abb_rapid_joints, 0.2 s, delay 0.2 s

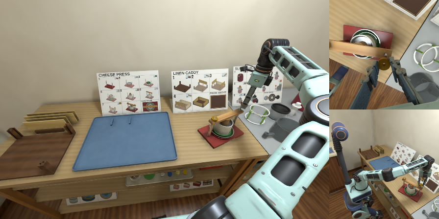R joints 69 63 84 57 117 -100 -54, 509 -378 212, 0 2 -100, 68 -73 -1, 30. Torso joints 285. Base. Head -7 40. Camera 5 124 632, 77 -9 -64, -12 -99 0
MoveAbsJ [69.0,63.2,84.2,57.5,116.8,-99.7,-53.7], vmax, fine, tool0;
g_MoveTo 30.5;
Set_torso [284.7];
Set_base [0.0,0.0,0.0];
Set_head [-7.0,39.5];

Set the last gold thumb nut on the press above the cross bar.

MoveAbsJ [69.0,63.6,83.8,56.8,116.1,-99.5,-56.2], vmax, fine, tool0;
g_MoveTo 20.9;
